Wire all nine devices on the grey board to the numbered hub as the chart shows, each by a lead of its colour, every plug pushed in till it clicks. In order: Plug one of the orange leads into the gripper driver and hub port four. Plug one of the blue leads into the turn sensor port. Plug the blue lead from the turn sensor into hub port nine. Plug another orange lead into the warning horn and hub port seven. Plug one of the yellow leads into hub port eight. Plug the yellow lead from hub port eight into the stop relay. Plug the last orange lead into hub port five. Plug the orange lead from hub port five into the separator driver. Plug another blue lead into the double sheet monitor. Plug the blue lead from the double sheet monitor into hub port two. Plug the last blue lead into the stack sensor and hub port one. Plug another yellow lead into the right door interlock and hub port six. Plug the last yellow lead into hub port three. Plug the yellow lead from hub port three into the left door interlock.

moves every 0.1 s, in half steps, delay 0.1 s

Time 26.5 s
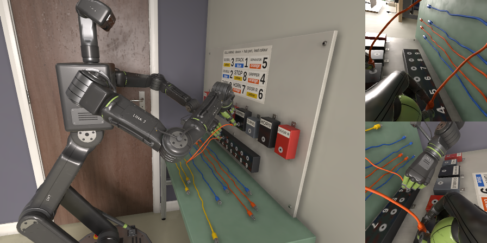C517 R560567472561578514478500598003t514533624i516558626m507545566r490542559l479541553e496561391 L551600505565575516477500597002t513466624i516442625m507455566r490458559l478459553e461532564

R504496501495500513500t500508498i501492497r500500499l500500499 L504494501497500514500t500489497m500500498l500499498
Rt500509498i501491497m500500498r500501498 L500496498t500488496i501510496r500499498
Rt500511497i502490496l500501498 Lt500487496i501511496m500500498
Rt500512496i502489496m500500498r500501498
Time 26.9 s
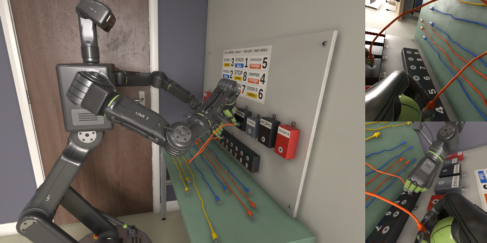C517 R560567472553584511478501598002t514533624i516557625m507545565r490542558l479541553e498558394 L552599506557581514476500597002t513466624i517443625m507455564r490457557l478458552e463529562

Rt500513496i502488496 Lr500500499
hold
Rm500500499
Rt500516495i502485494 Lt501484495i502514495
